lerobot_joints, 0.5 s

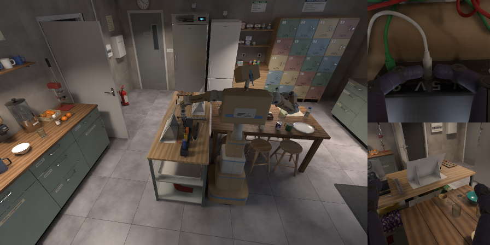R joints 19 53 9 88 -71 37 136, 441 -313 439, 44 89 -7, 89 -45 -13, 126, tips 0 -74 146, 0 74 147. L joints 32 68 -72 54 -51 10 -107, 231 605 42, 0 -10 -100, 100 0 0, 12, tips 0 14 129, 0 -14 130. Torso joints 717. Base. Camera -1498 364 1324, 81 12 -58, 13 -99 -2
{"right_j1.pos": 19.5, "right_j2.pos": 52.9, "right_j3.pos": 8.5, "right_j4.pos": 87.9, "right_j5.pos": -70.9, "right_j6.pos": 36.6, "right_j7.pos": 135.9, "right_grip.pos": 100, "right_thumb_x.pos": 0.0, "right_thumb_y.pos": -74.4, "right_thumb_z.pos": 146.1, "right_index_x.pos": 0.0, "right_index_y.pos": 73.6, "right_index_z.pos": 146.7, "left_j1.pos": 32.4, "left_j2.pos": 68.5, "left_j3.pos": -71.6, "left_j4.pos": 53.8, "left_j5.pos": -50.8, "left_j6.pos": 10.5, "left_j7.pos": -106.5, "left_grip.pos": 9, "left_thumb_x.pos": 0.0, "left_thumb_y.pos": 14.2, "left_thumb_z.pos": 128.9, "left_index_x.pos": 0.0, "left_index_y.pos": -14.1, "left_index_z.pos": 129.9, "t1.pos": 716.8, "forward.pos": 0.0, "left.pos": 0.0, "turn_left.pos": 0.0}

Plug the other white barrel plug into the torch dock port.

{"right_j1.pos": 19.5, "right_j2.pos": 52.9, "right_j3.pos": 8.5, "right_j4.pos": 87.9, "right_j5.pos": -70.9, "right_j6.pos": 36.6, "right_j7.pos": 135.9, "right_grip.pos": 100, "right_thumb_x.pos": 0.0, "right_thumb_y.pos": -74.4, "right_thumb_z.pos": 146.1, "right_index_x.pos": 0.0, "right_index_y.pos": 73.6, "right_index_z.pos": 146.8, "left_j1.pos": 33.9, "left_j2.pos": 76.0, "left_j3.pos": -63.1, "left_j4.pos": 76.1, "left_j5.pos": -58.9, "left_j6.pos": -0.3, "left_j7.pos": -75.0, "left_grip.pos": 11, "left_thumb_x.pos": 0.0, "left_thumb_y.pos": 15.4, "left_thumb_z.pos": 129.9, "left_index_x.pos": 0.0, "left_index_y.pos": -15.5, "left_index_z.pos": 130.9, "t1.pos": 716.8, "forward.pos": 0.0, "left.pos": 0.0, "turn_left.pos": 0.0}
